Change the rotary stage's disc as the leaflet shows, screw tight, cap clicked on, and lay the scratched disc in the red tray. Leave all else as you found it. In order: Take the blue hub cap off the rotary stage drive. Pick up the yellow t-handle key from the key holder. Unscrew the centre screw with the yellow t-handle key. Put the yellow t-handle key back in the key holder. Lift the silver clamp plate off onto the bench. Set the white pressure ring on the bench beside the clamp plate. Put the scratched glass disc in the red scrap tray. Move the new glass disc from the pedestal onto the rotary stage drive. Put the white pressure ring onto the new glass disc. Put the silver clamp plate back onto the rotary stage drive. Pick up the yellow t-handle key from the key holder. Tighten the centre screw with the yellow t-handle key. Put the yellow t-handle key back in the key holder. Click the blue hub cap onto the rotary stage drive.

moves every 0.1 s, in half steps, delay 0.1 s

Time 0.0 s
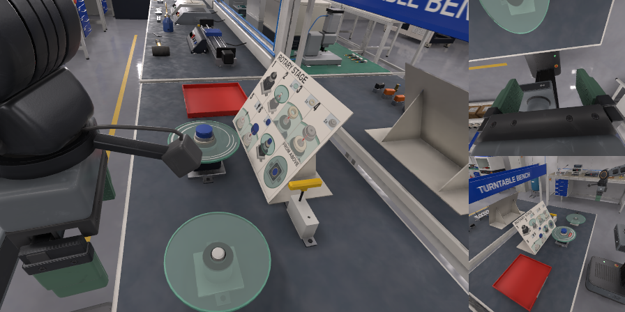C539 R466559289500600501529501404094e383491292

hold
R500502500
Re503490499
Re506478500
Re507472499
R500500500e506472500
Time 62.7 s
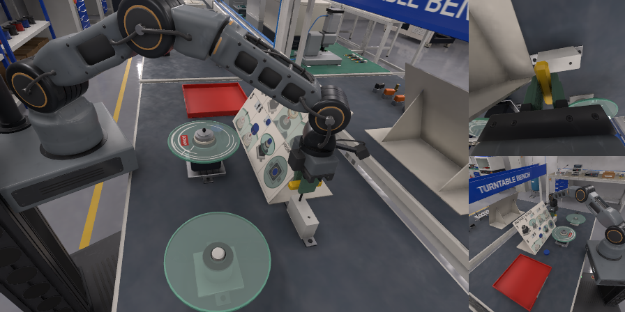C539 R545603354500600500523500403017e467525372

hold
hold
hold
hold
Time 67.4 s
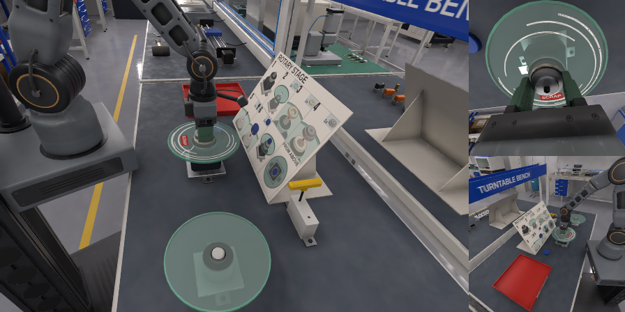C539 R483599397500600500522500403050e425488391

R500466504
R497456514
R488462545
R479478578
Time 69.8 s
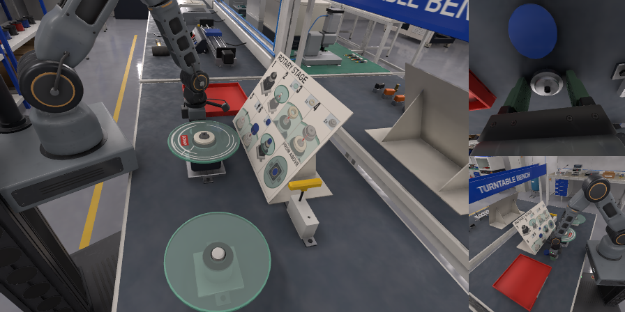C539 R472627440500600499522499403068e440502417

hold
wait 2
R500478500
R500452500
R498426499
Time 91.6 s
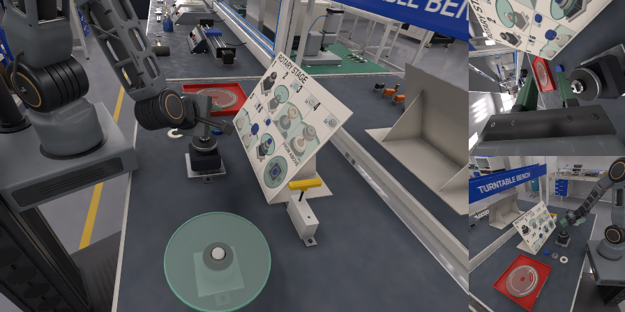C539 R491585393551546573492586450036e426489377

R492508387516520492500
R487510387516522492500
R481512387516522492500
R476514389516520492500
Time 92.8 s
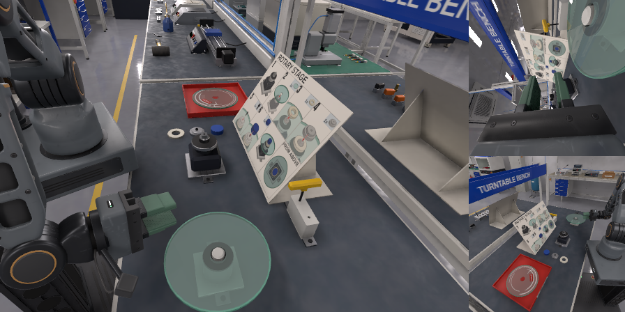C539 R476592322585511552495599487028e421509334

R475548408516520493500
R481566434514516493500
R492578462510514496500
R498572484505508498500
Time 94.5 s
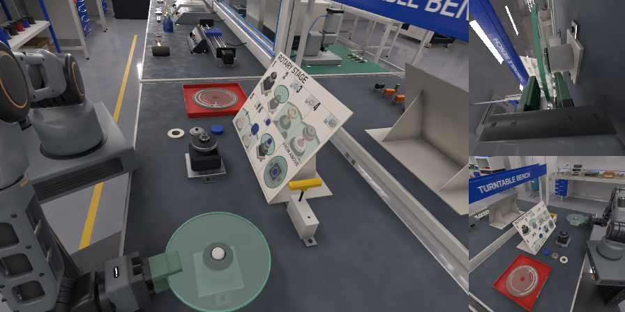C539 R483612310592500539500600500028e425533320

hold
R500500500500502500472
hold
hold
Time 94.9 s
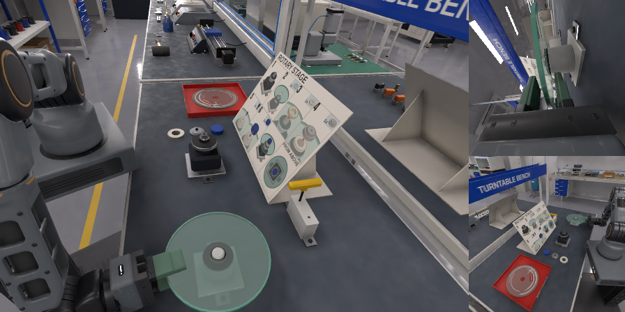C539 R483612310592500539500600500028e426533320

hold
hold
hold
hold
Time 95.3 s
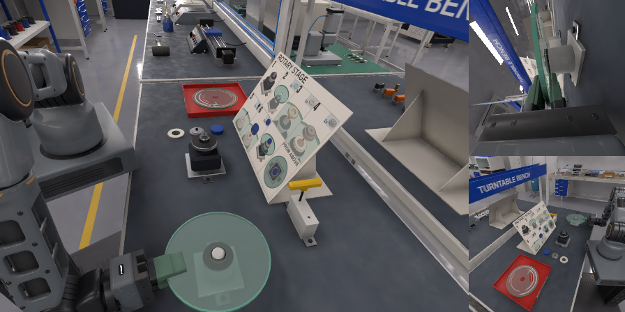C539 R483612310592500539500600500007e426533320

hold
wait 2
R500486500
R500474500
R500462500
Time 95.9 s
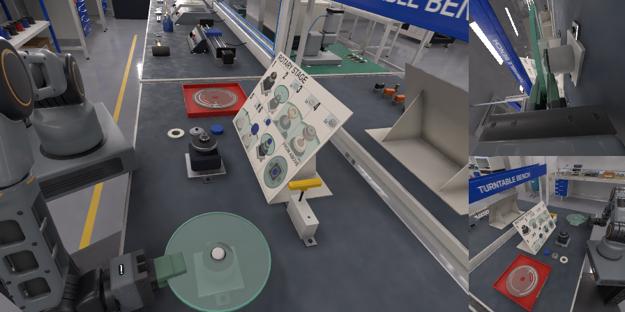C539 R483611310592501539499600500006e426532320

R500458500
R501444503501498496500
R500430511501496496500
R496430542501488496500
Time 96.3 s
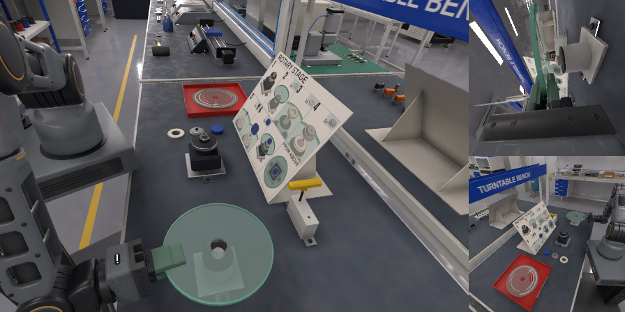C539 R484602310592501539499600500006e424524324

R493440575501478498500
R494464601501470498500
R491486613501466496500
R491498619501464496500
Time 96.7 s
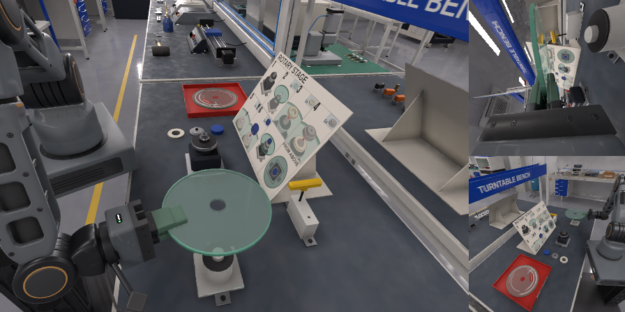C539 R483590324586502551499600499006e424513332

R489498618501466498500
R489498618503466499500
R489500618503464497500
R489500618503464497500
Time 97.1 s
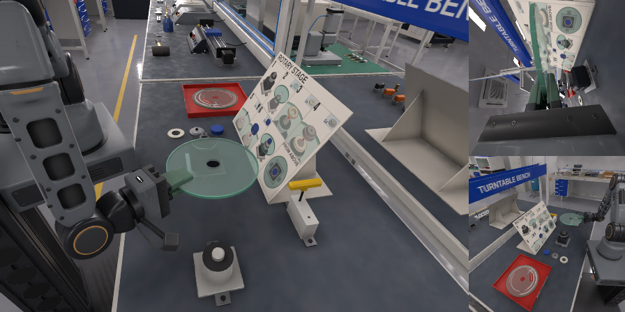C539 R481590349570501571499600499006e430510338

R488500616501466498500
R487502611501466498500
R489508601503470499500
R492522568503480499500
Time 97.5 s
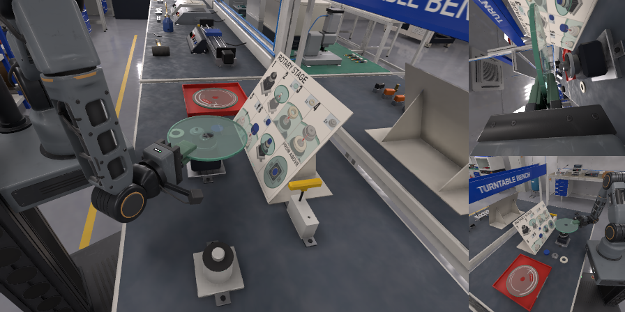C539 R478590373550501587500600499006e438508346

R495532535503490499500
R498524510
R499508502503498499500
hold
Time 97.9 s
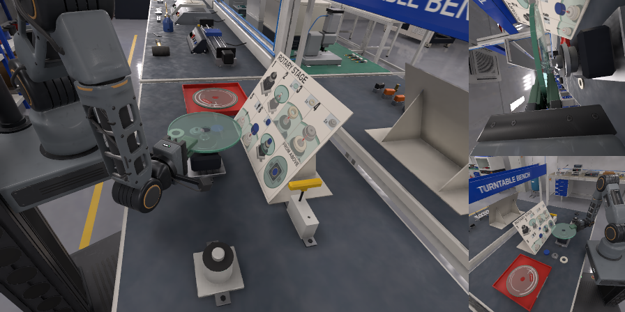C539 R478596383541501591499600499006e445512348

hold
hold
R496502499503500497500
R494504498
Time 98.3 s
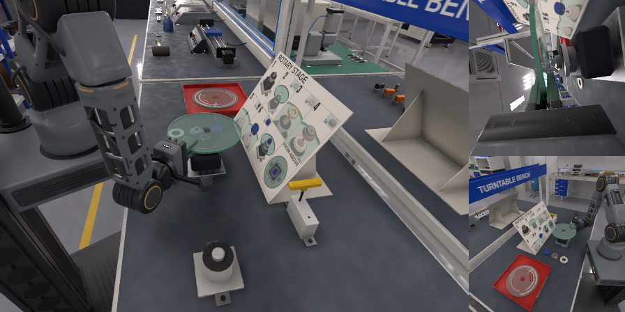C539 R477596383541501591500600499006e445512348

R494508498
R498508499
R500508500504500500500
R500508500
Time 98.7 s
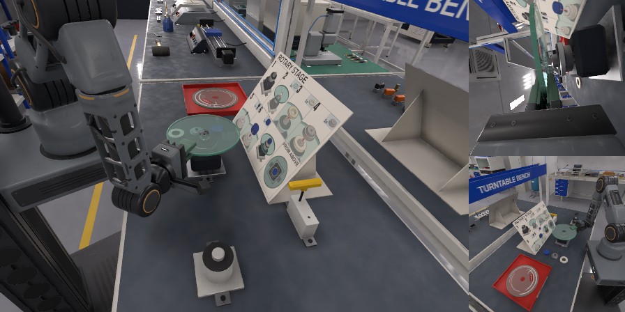C539 R477598383541500591500600500006e445514347

R500508500
R500506500
R500504500
R500504500
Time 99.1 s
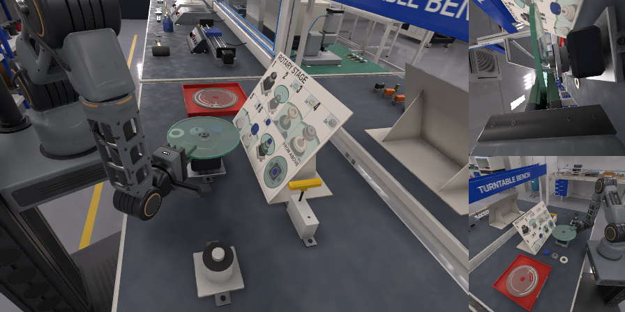C539 R477600383540500591500600500006e446516346

R500504500
R500504500
R500504500
R500504500
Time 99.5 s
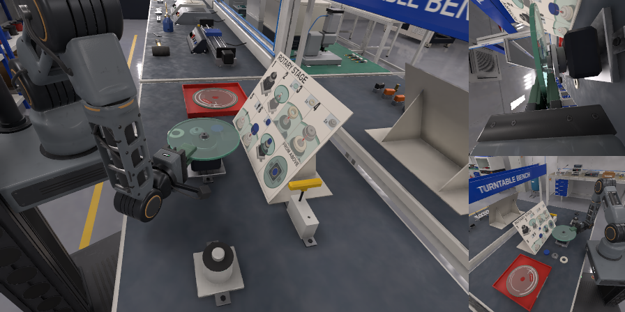C539 R477601383540500591500600500006e447517345

R500504500
R500506500
R497506501
R497506501500500500522
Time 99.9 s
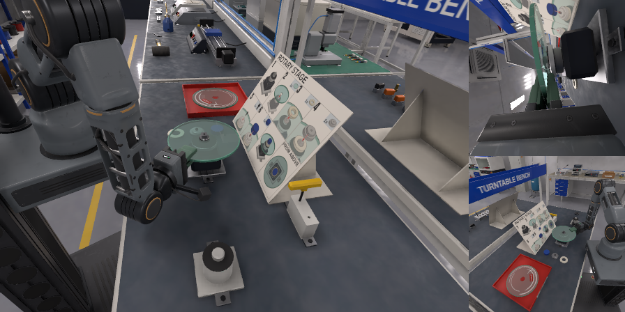C539 R477603383540500591500600500006e448518344

hold
hold
R500500500
hold
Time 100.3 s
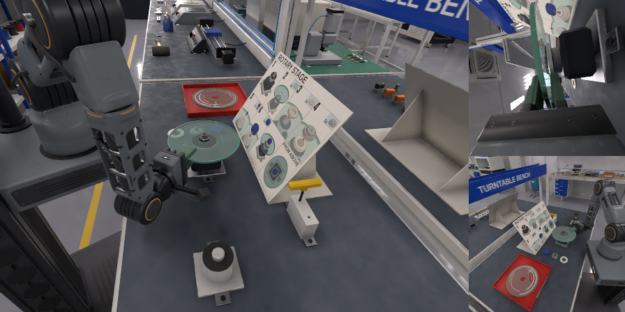C539 R476603383541500591500600500020e448519344

hold
hold
hold
R490500481
R482500460
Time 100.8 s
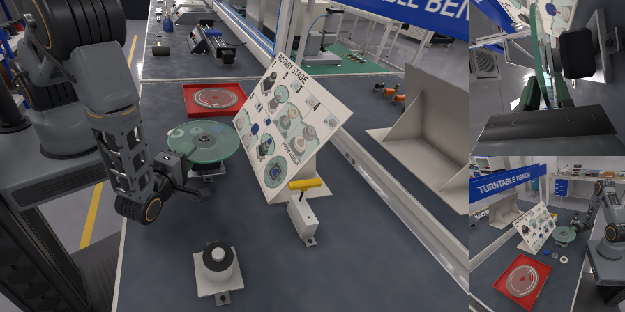C539 R476603382540500591500600500028e448519344

R475500445
R477492445498500499500
R483456461493498501500
R490418481488496502500
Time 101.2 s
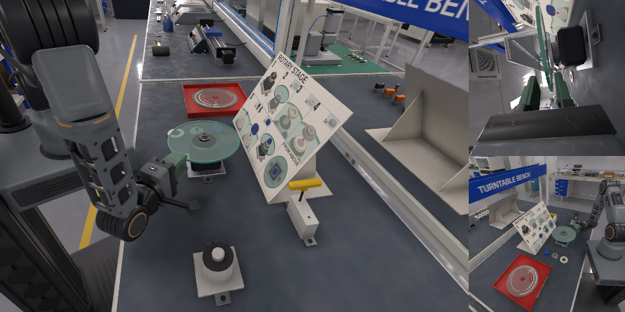C539 R472602371541501591500600499028e442519338

R495400502482494501500
R497400514478492502540
R496422531471490501540
R496454548467488502540
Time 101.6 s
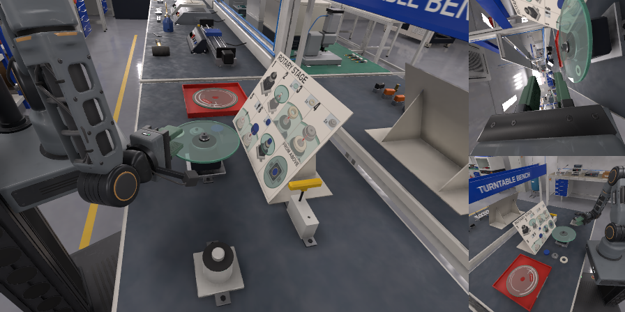C539 R470581372536515592499599485028e430500351

R496480559464488503540
R495494561462488504540
R493498560462488504540
R492498562462488502540
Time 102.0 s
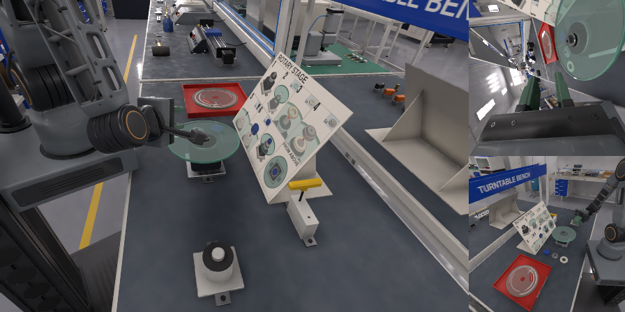C539 R469578384527540587499591459029e420489369

R493500560462488502540
R493500560464488503533
R491498559464488503500
R489498560462488502500
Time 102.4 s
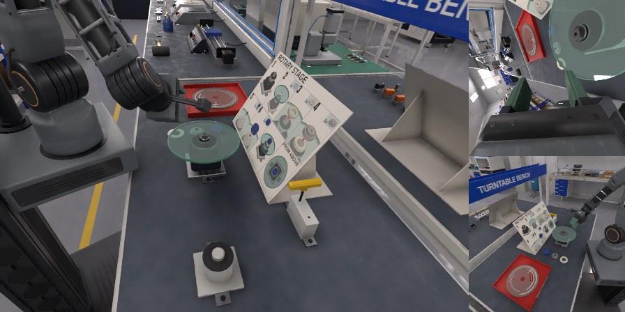C539 R468578397519563575501577436066e408484383

R487500559462490504500
R484502560464490505500
R482502562464488503500
R479500563464488503500
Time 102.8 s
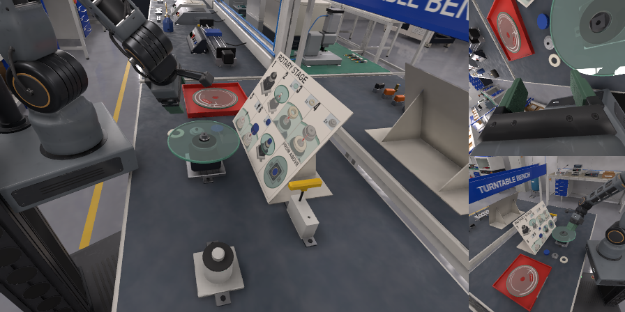C539 R465578410511582556506556417076e395484389

R476500564464488503500
R476502564464488505500
R475502563464488505500
R475508561464488503500
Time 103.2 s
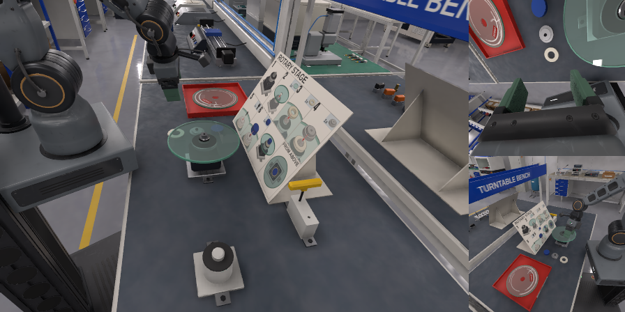C539 R460578424504595532513531406076e390484385

R477530557464488503500
R482558549468490504500
R489588532477494504500
R495606513487496501500
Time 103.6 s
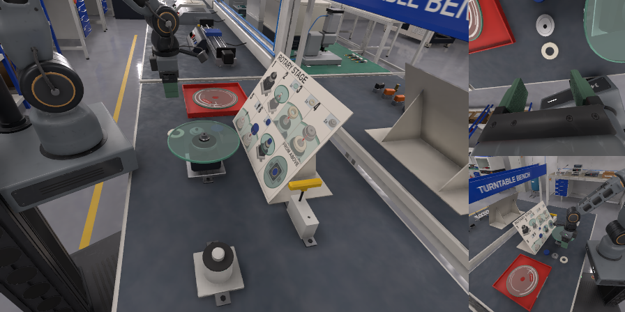C539 R455587435501600508520507402076e401483389

R497610501491496501500
R500604496493498501500
R500582496
R499556497497500501500
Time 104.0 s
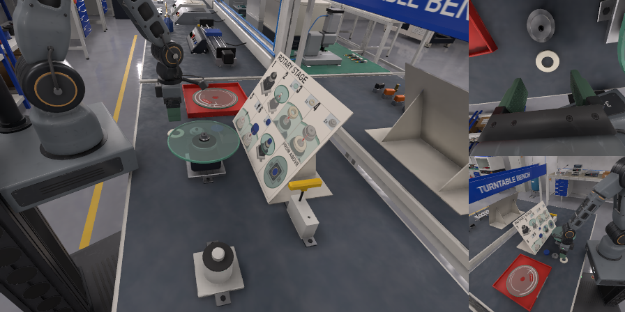C539 R455609436500600501522501403076e418487404

R499530497
hold
hold
hold
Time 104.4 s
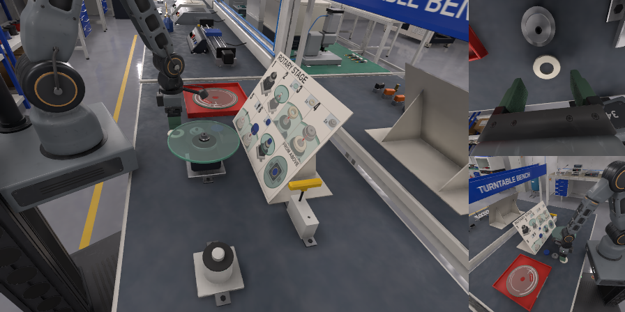C539 R455615436500600500522500403076e424490409

R500518500
R500536500
R500544500
R500542500
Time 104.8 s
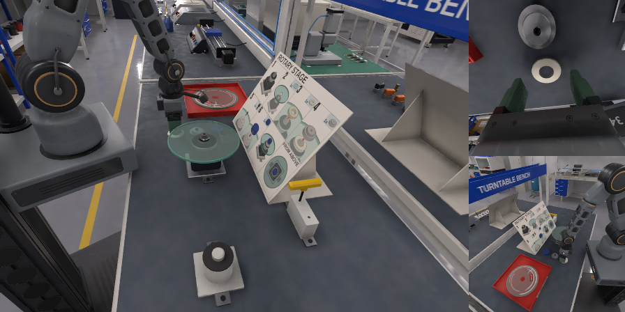C539 R455620436500600500522500403076e426492411

R500536500
R500528500
R500516500
hold
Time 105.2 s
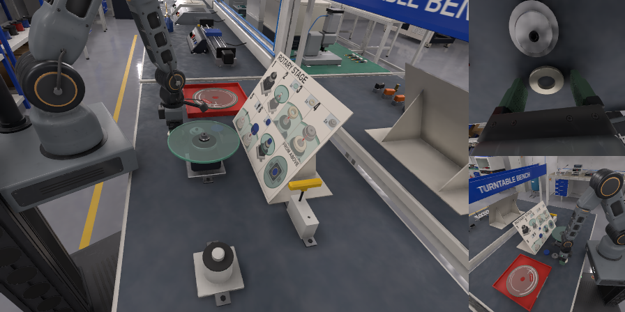C539 R455627436500600500522500403076e432497416

hold
R500500500500500500460
R500500500500500500460
R500500500500500500460
R500500500500500500460
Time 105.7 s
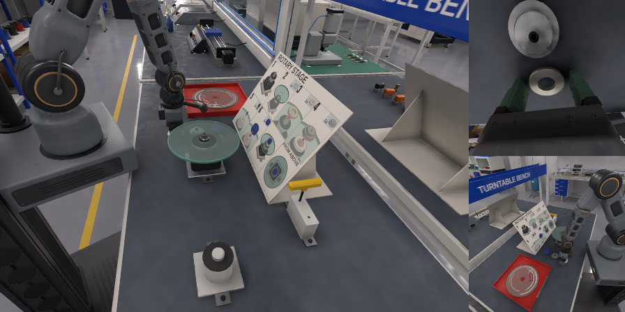C539 R455627436500600500522500403069e433497417

R500500500500500500460
R500500500500500500460
R500500500500500500490
R500500500500500500490
R500500500500500500490
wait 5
R500476500
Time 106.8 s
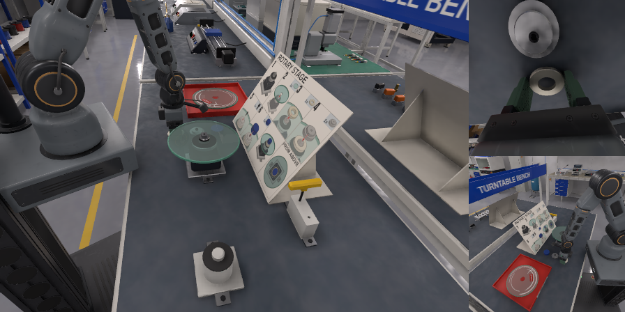C539 R455627436500600500522500403057e433497417

R500446500
R498418499
R499400497
R504390495
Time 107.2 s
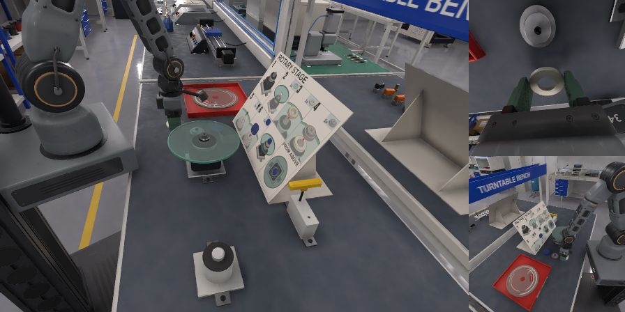C539 R454614436500600500522500403057e425491410

R510392487
R528410464
R547436437
R563466418
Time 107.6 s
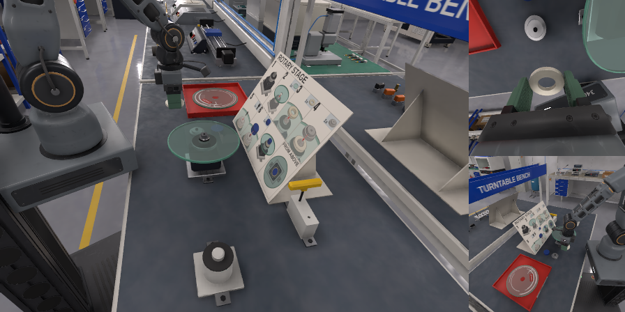C539 R458593430500600501523501403057e410485396

R569490409
R570502406
R570504406
R567508408
